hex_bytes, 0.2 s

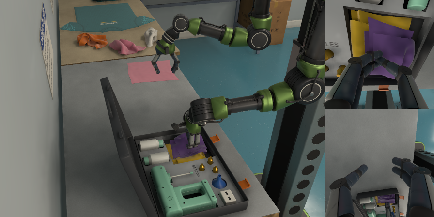R 14 709 1386, 2 100 0, 98 -2 18, 56, tips 0 -37 145, 12 36 147, -12 36 146. L 110 837 995, -2 100 7, -26 -8 96, 0, tips 0 -1 141, 12 -2 145, -12 0 145. Base. Camera 884, 0 56 83, 100 0 0

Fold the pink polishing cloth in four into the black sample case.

8008008008008008008E580080080080080080080080080080281E730800800800FFF800800800800800800800800800800800800
